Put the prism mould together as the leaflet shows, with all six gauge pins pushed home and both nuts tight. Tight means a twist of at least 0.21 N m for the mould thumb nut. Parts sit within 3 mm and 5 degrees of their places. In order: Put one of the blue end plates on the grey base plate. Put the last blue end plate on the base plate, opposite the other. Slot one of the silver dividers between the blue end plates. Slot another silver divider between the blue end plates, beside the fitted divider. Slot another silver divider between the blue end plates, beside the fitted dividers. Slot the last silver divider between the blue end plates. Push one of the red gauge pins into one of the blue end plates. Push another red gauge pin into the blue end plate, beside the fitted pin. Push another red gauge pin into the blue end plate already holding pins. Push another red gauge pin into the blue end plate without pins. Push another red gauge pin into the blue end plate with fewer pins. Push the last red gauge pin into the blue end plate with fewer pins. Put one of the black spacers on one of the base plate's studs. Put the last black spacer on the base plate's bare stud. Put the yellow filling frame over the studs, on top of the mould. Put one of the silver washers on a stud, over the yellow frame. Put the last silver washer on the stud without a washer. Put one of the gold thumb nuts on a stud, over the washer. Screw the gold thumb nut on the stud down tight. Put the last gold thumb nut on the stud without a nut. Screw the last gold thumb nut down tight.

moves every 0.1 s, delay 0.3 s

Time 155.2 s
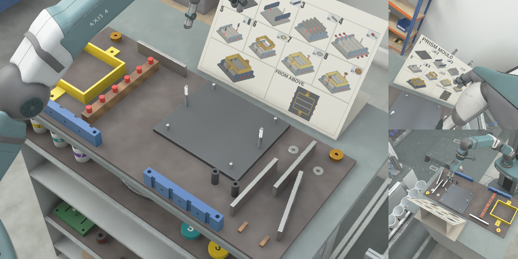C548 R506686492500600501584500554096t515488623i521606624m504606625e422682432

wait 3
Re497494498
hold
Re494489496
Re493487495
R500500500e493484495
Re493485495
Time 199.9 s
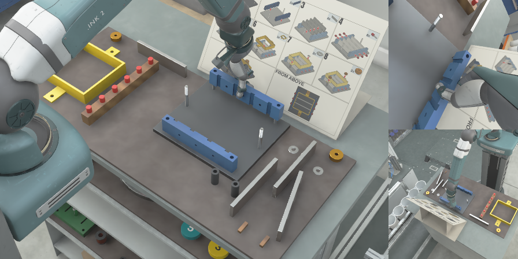C548 R532753509555579472463553576000t553551613i521545616m506540564e478627463

R497502500
R498502500500500500500
R498502500502500499500
R497503499504500497500
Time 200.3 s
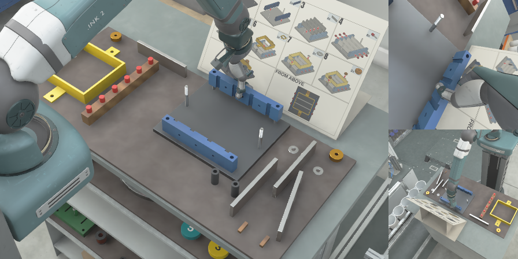C548 R532754509555578472463553576000t553551613i521545616m506540564e478627463

R497503499505500496500
R497503500505500496500
R498502500504500498500
R498502501
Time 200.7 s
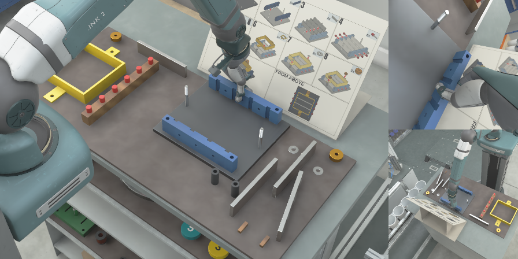C548 R532756509558578475465552578000t553551613i521545616m506540564e479628463

R498502501500500500500
hold
hold
Rt500494503i499488490
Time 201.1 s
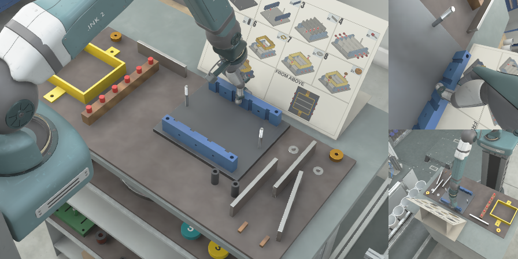C548 R531758509561576478467549581000t553550613i521545616m506540564e479629463

Rt515478501i499485488
Rt504478507
Rt504486504i500487488
R499503496501500499500t508508494i500495495
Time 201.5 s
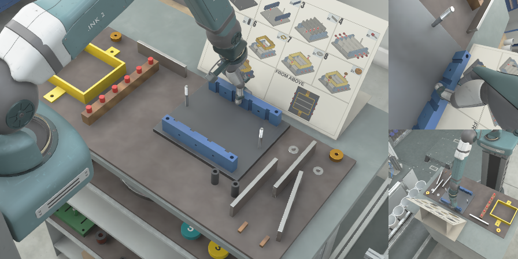C548 R531758510561576478467549580000t556547614i520542614m506540564e479629464

Rt511517490i500504504
Rt509516490i500514512
Rt503509495i501514512
Ri501514512
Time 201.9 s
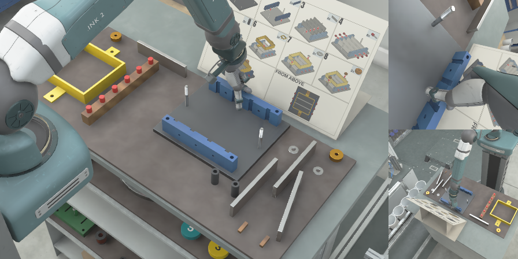C548 R531758510562576479468549581000t566535615i520527602m506540564e478629464

Rt500502499i502515511
Ri504515511
Ri503515511
R500504497499500501500
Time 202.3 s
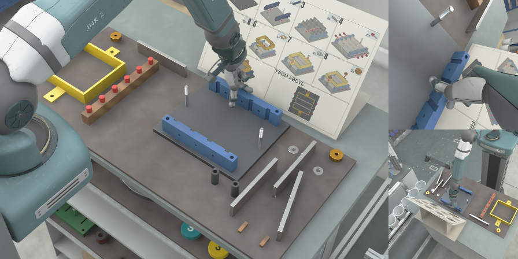C548 R531757510562576479468548581000t572547608i518531607m506540564e478628464

R501490498499501501500i502515509
R503475497500504502500i501513507
R506473489503516506500t499500501i500509503
R507480480505529510500t494502503i500497497
R509489477507536512500t491503503i500493495
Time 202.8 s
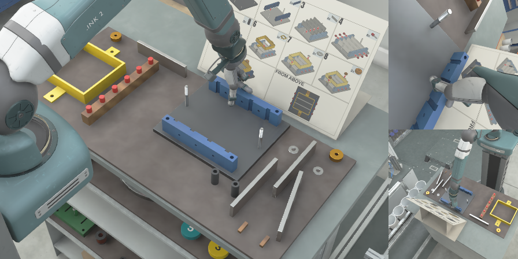C548 R531756510561576478467549581000t572548607i520540614m506540564e478627463

R509494478506537512500t491503503i500492496
R509496477506537512500t494502502
R508497476506538512500i500498499
R508498475506538511500t498501500
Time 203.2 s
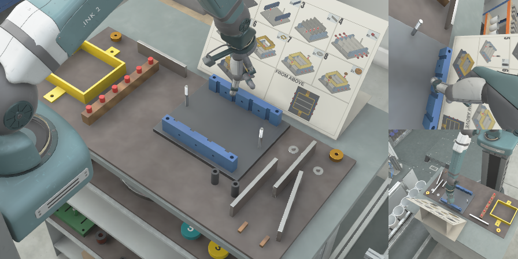C548 R533747503541585466493540591000t567549610i520543614m506540564e479619458

R508499475506537510500
R508500475506537509500
R508500475506538509500
R508500474506538509500
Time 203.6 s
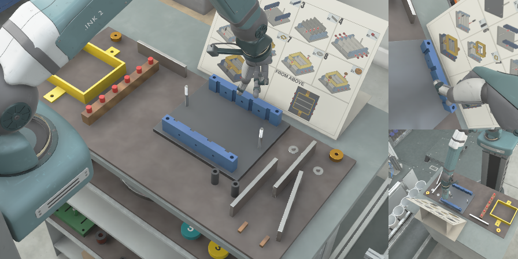C548 R534746493504592462538534586000t561551611i520538612m506540564e483618452

R507501473505538509500
R506502473505538508500
R506502473505538508500
R506502473505538507500
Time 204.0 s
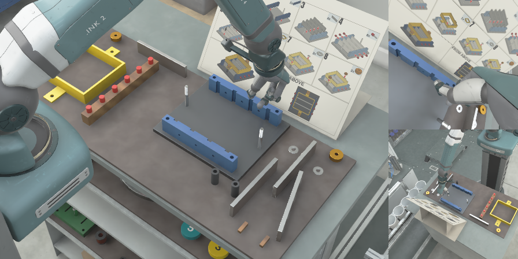C548 R536746483474594477574535557000t560552611i520538612m506540564e486616446

R506502472505539507500
R505502472504539507500
R504502472504538507500
R503502473504538506500
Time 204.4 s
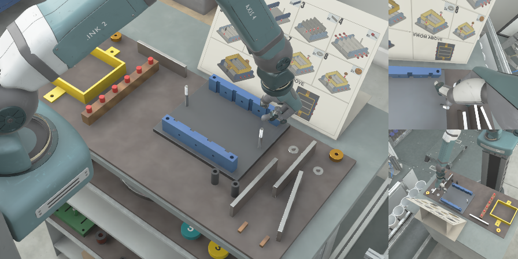C548 R538747473457590504590542513000t560552611i520538612m506540564e489615439

R503503473504538506500
R503503473503539506500
R502504473503539506500
R502504473503539505500
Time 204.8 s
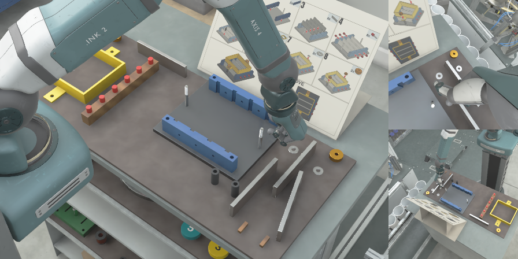C548 R539747463460585534579551466000t560552611i520538612m506540564e492614433

R501504473502539505500
R501504474502539505500
R501505474501538505500
R501506476501537504500
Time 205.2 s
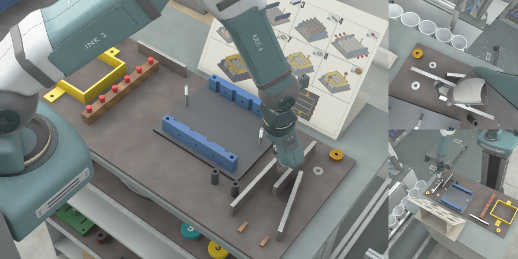C548 R540749452480581556544558432000t560552611i520538612m506540564e493613427

R501506477501536504500
R501506481500532504500
R501505484500527503500
R500503488500520502500
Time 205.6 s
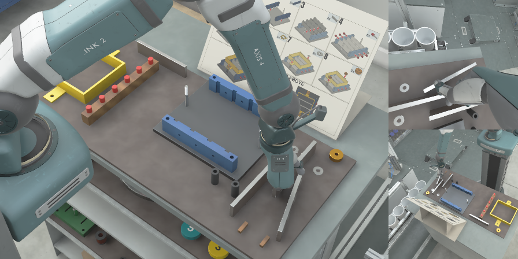C548 R542751442509579561497562421000t560552611i520538612m506540564e495614423

R500502491500515502500
R500501495500508501500
R501501498500503501500
hold
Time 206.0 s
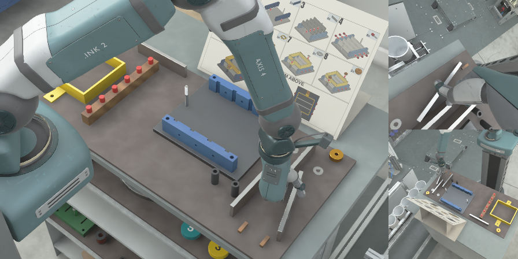C548 R543753434529579553464561430000t560552611i520538612m506540564e496615420

hold
hold
hold
hold
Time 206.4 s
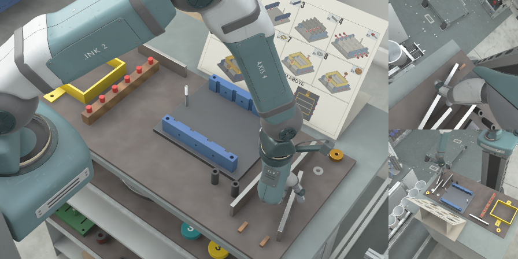C548 R543753433532580551457560432000t560552611i520538612m506540564e497615420

R501500500
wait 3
R502500499500489500500
R504500498500478500500
R506500496500469500500
R507500496500463500500
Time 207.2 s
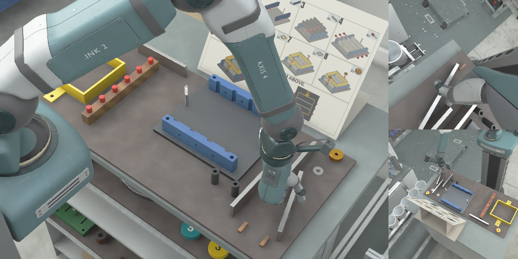C548 R543753433531580551458560432000t560552611i520538612m506540564e497615420

R508500497500461500500
R507500497500460500500
R507500498500460499500
R508500498500460499500
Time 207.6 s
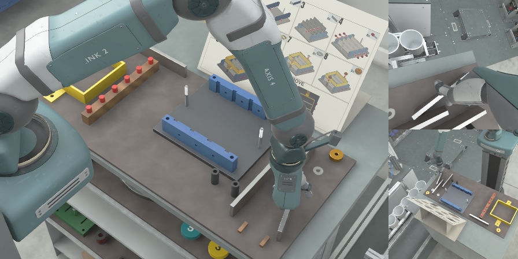C548 R545753432504580560495560420000t560552611i520538612m506540564e498617417

R507500499500460500500
R507500499500459500500
R506500500500459500500
R506500500500460500500
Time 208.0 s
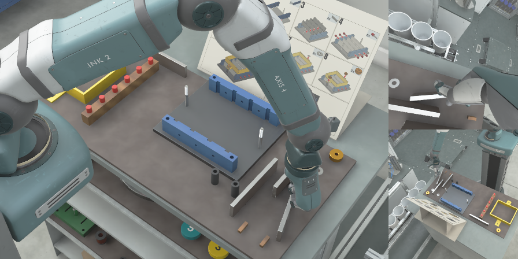C548 R547753431470580552540560431000t560552611i520538612m506540564e500620415

R506500501500460500500
R504500501500460500500
R504500501500460500500
R504500501500460500500
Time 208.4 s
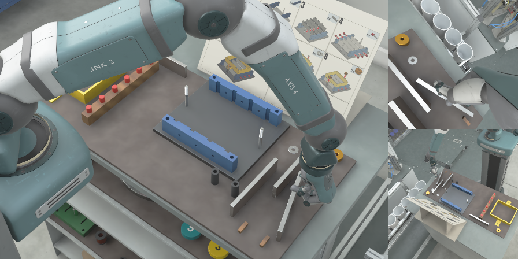C548 R549753429446580526572560466000t560552611i520538612m506540564e501623415

R503500501500460500500
R502500501500460500500
R502500501500461500500
R501500500500462500500
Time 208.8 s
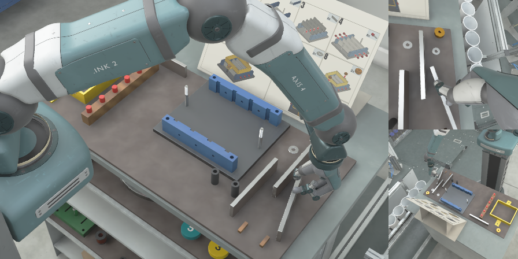C548 R550753429440580491579560512000t560552611i520538612m506540564e503626417

R501500500500467500500
R501500500500472500500
R500500500500479500500
R500500499500485500500
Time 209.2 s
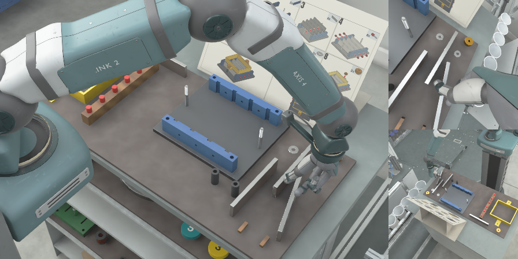C548 R551753428455580460560560552000t560552611i520538612m506540564e503628419

R500500499500491500500
hold
hold
R500508501
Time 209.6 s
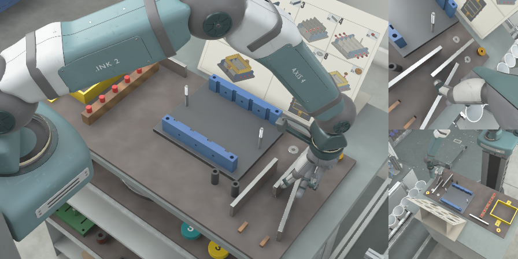C548 R552753427468580449543560567000t560552611i520538612m506540564e502628420

R500516501
R500521501
R500520501
R499517500
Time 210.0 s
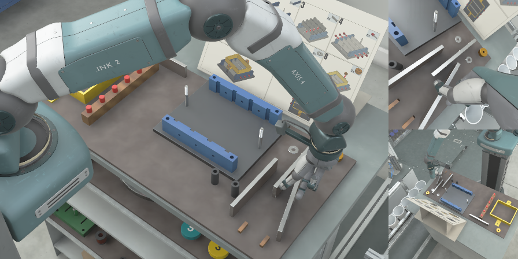C548 R552756427468580449542560568000t560552611i520538612m506540564e503629421

R500513500
hold
R500502500
hold
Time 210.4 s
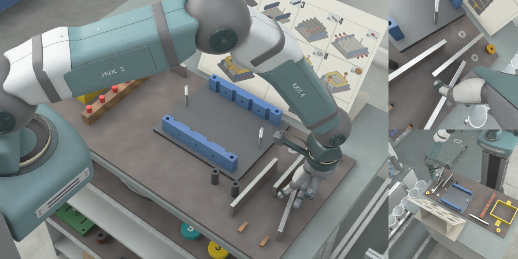C548 R552764427468580449542560568000t560552611i520538612m506540564e505635421

hold
Rt482507502
hold
Rt483507501
Rt484505500
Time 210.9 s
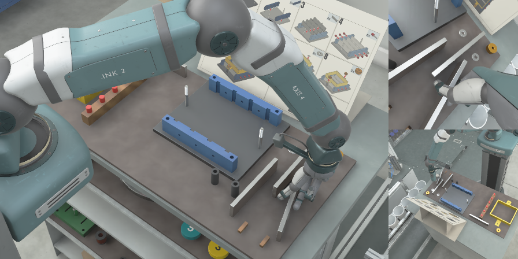C548 R552765427468580449542560568000t559552611i520538612m506540564e505637421

R499501500t484504501i500498499
Rt483502501i500497497
Rt486501502i500497498
Rt488500502
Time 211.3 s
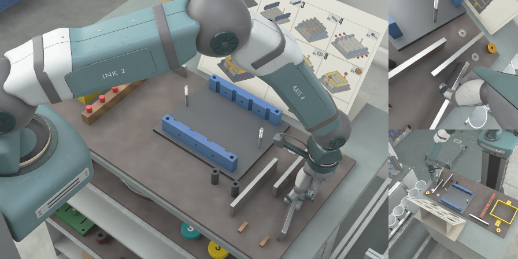C548 R552764427468580449542560568000t546556613i520540613m506540564e505637421

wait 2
R499493500
R499484500
R500475500
R500470500t489503501
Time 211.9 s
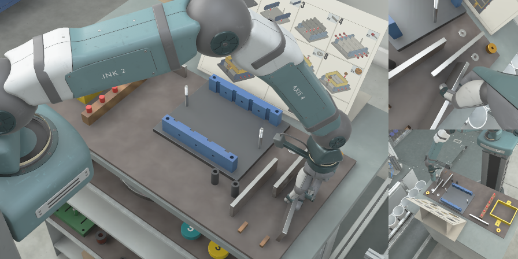C548 R552764427468580449542560568000t546555612i520540613m506540564e505637421

R500469500t489504501i500494496
R500474500t489505500
R501484501t488505500
hold
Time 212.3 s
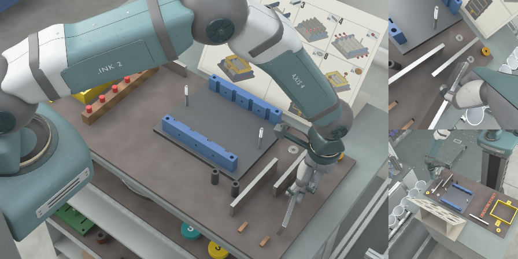C548 R552756427469580449542560568000t544555613i520542615m506540564e503629421

Ri500493495
hold
hold
hold
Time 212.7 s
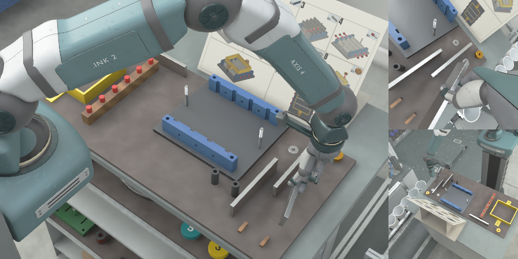C548 R552749428469580449542560568000t544555613i520543616m506540564e501624420

R490491512500502500500
R480484526500504500500
R473479537500505501500
R469478541500506501500
R468481543500506501500
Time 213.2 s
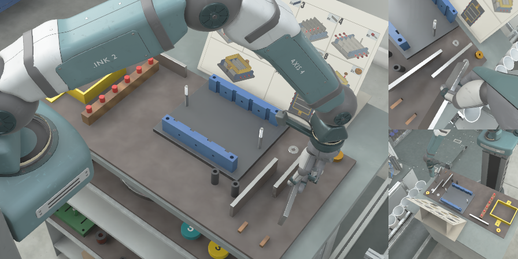C548 R552749428468580449542560568000t544555613i520543616m506540564e500623421

R467485544500506501500
R466489546500506501500
R465491547500505501500
R465493546500505501500
